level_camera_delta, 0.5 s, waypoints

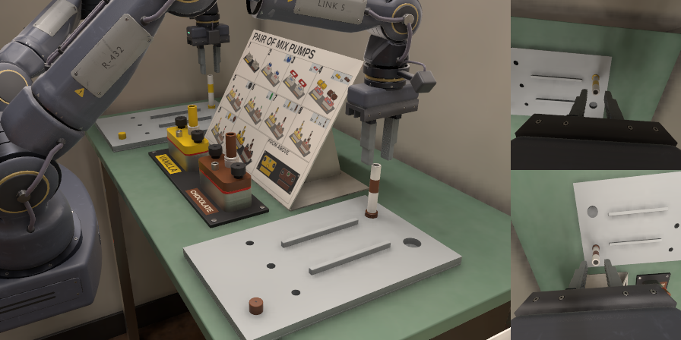R 201 321 745, 0 100 0, -88 0 -47, 32. L -134 322 1380, 0 100 0, 89 0 46, 32. Base. Camera 439, 0 42 91, 100 1 0

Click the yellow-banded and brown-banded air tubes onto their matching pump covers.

R500540500 L500540500500500500500 B500500500
